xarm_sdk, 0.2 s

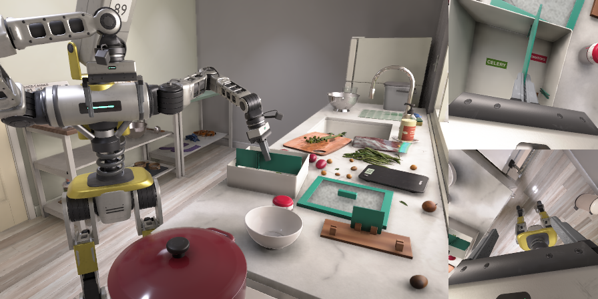R 276 39 344, 0 0 -100, 0 -100 0, 110. L 169 548 106, 26 25 -93, 70 -71 1, 2. Base. Camera 1101 10 504, -88 34 -33, 37 93 0
right.set_servo_cartesian([276.1, 38.5, 343.6, -180.0, 0.0, 0.0])
right.set_gripper_position(850)
left.set_servo_cartesian([169.5, 547.8, 106.5, 179.5, -21.1, 44.7])
left.set_gripper_position(15)
base.move(0.0, 0.0, 0.0)

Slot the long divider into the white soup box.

right.set_servo_cartesian([276.2, 38.6, 343.6, -180.0, 0.0, 0.0])
left.set_servo_cartesian([169.5, 547.8, 82.5, 179.5, -21.0, 44.7])
left.set_gripper_position(1)
